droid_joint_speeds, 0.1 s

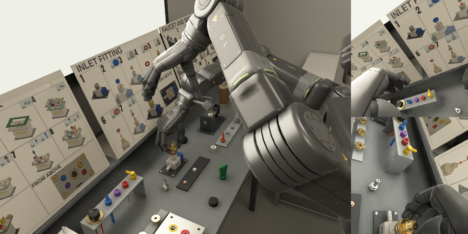R joints 115 35 -101 94 -87 54 -160, 556 -72 84, 0 0 -100, 75 66 0, 24, tips 16 27 124, 24 66 125, 6 66 125, -11 42 56, -22 42 51. L joints 138 21 -85 77 93 -98 56, 500 66 350, 0 0 -100, -100 0 0, 96, tips 15 12 123, 21 -106 124, 4 -106 125, -13 -107 122, -28 -104 102. Torso joints 227. Base. Camera 340 647 638, 23 -83 -51, -97 -23 -6

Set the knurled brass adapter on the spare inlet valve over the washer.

[-0.02, 0.00, -0.01, 0.01, -0.03, -0.02, 0.01, 0.91, 0.000, 0.000, 0.000, 0.000, 0.000, 0.000, 0.000, 0.000, 0.000, 0.000, 0.000, 0.000, 0.000, 0.000, 0.000, 0.00, 0.00, 0.00, 0.00, 0.00, 0.00, 0.00, 0.00, 0.000, 0.000, 0.000, 0.000, 0.000, 0.000, 0.000, 0.000, 0.000, 0.000, 0.000, 0.000, 0.000, 0.000, 0.000, 0.000, 0.000, 0.000, 0.00]
